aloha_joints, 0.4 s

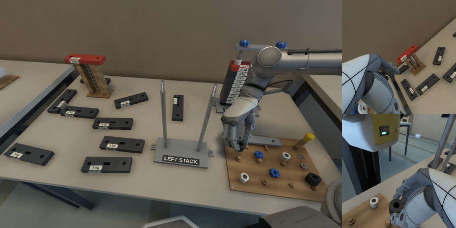R joints 72 89 -73 131 142 -74 -47, 336 -280 90, -49 -10 -87, -20 98 0, 25, tips 15 31 134, 26 72 135, 6 71 135, -11 45 63. L joints 72 101 -35 112 111 -78 13, 532 419 374, 0 0 -100, -91 42 0, 104, tips 9 10 133, 25 -112 135, 7 -113 135, -11 -113 131. Torso joints 561. Base. Head -11 47. Camera 132 -15 499, 67 -13 -73, -19 -98 0
[1.250, 1.765, -0.616, 1.961, 1.933, -1.358, 0.236, 1.00, 0.009, 0.010, 0.133, 0.025, -0.112, 0.135, 0.007, -0.113, 0.135, -0.011, -0.113, 0.131, 1.249, 1.555, -1.281, 2.278, 2.471, -1.283, -0.815, 0.24, 0.015, 0.031, 0.134, 0.026, 0.072, 0.135, 0.006, 0.071, 0.135, -0.011, 0.045, 0.063, 0.561, 0.000, 0.000, 0.000, -0.192, 0.822]

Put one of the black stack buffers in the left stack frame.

[1.246, 1.768, -0.618, 1.964, 1.934, -1.352, 0.235, 1.00, 0.009, 0.010, 0.133, 0.025, -0.112, 0.135, 0.007, -0.113, 0.135, -0.011, -0.113, 0.131, 1.429, 1.491, -1.212, 2.174, 2.618, -1.396, -0.688, 0.10, 0.016, 0.047, 0.129, 0.025, 0.064, 0.133, 0.006, 0.063, 0.132, -0.011, 0.046, 0.060, 0.563, 0.000, 0.000, 0.000, -0.192, 0.822]
